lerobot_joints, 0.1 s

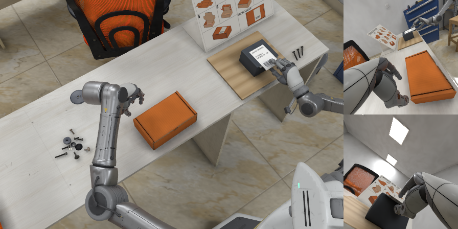R joints 5 76 -36 100 -84 -47 155, 619 -447 90, 93 2 -37, 37 1 93, 12, tips 15 30 135, 17 70 136, 6 47 80, -11 43 71. L joints 65 40 -35 79 91 -84 -23, 726 150 139, -13 -4 -99, -35 93 1, 31, tips 13 -18 134, 17 -84 135, 7 -47 80, -11 -44 71. Torso joints 575. Base. Camera 95 367 1302, 40 -24 -88, -53 -85 -1
{"right_j1.pos": 5.0, "right_j2.pos": 75.6, "right_j3.pos": -36.4, "right_j4.pos": 99.6, "right_j5.pos": -84.0, "right_j6.pos": -46.8, "right_j7.pos": 154.7, "right_grip.pos": 12, "right_thumb_x.pos": 15.2, "right_thumb_y.pos": 30.4, "right_thumb_z.pos": 134.6, "right_index_x.pos": 16.6, "right_index_y.pos": 70.2, "right_index_z.pos": 135.6, "right_middle_x.pos": 6.2, "right_middle_y.pos": 47.0, "right_middle_z.pos": 80.4, "right_ring_x.pos": -10.5, "right_ring_y.pos": 43.1, "right_ring_z.pos": 71.5, "left_j1.pos": 64.7, "left_j2.pos": 40.3, "left_j3.pos": -34.5, "left_j4.pos": 79.3, "left_j5.pos": 90.7, "left_j6.pos": -84.0, "left_j7.pos": -22.8, "left_grip.pos": 30, "left_thumb_x.pos": 13.3, "left_thumb_y.pos": -18.3, "left_thumb_z.pos": 134.2, "left_index_x.pos": 16.6, "left_index_y.pos": -83.5, "left_index_z.pos": 135.4, "left_middle_x.pos": 6.9, "left_middle_y.pos": -46.7, "left_middle_z.pos": 80.3, "left_ring_x.pos": -10.7, "left_ring_y.pos": -43.5, "left_ring_z.pos": 71.3, "t1.pos": 574.9, "forward.pos": 0.0, "left.pos": 0.0, "turn_left.pos": 0.0}

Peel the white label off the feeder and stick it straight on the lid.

{"right_j1.pos": 5.1, "right_j2.pos": 75.6, "right_j3.pos": -36.4, "right_j4.pos": 99.6, "right_j5.pos": -84.1, "right_j6.pos": -46.8, "right_j7.pos": 154.8, "right_grip.pos": 4, "right_thumb_x.pos": 16.2, "right_thumb_y.pos": 36.4, "right_thumb_z.pos": 134.6, "right_index_x.pos": 17.6, "right_index_y.pos": 64.2, "right_index_z.pos": 135.6, "right_middle_x.pos": 6.1, "right_middle_y.pos": 46.9, "right_middle_z.pos": 80.3, "right_ring_x.pos": -10.5, "right_ring_y.pos": 43.0, "right_ring_z.pos": 71.5, "left_j1.pos": 64.7, "left_j2.pos": 40.3, "left_j3.pos": -34.5, "left_j4.pos": 79.3, "left_j5.pos": 90.7, "left_j6.pos": -84.0, "left_j7.pos": -22.8, "left_grip.pos": 29, "left_thumb_x.pos": 13.4, "left_thumb_y.pos": -18.4, "left_thumb_z.pos": 134.3, "left_index_x.pos": 16.6, "left_index_y.pos": -83.7, "left_index_z.pos": 135.4, "left_middle_x.pos": 6.9, "left_middle_y.pos": -46.9, "left_middle_z.pos": 79.7, "left_ring_x.pos": -10.7, "left_ring_y.pos": -43.6, "left_ring_z.pos": 70.6, "t1.pos": 574.9, "forward.pos": 0.0, "left.pos": 0.0, "turn_left.pos": 0.0}
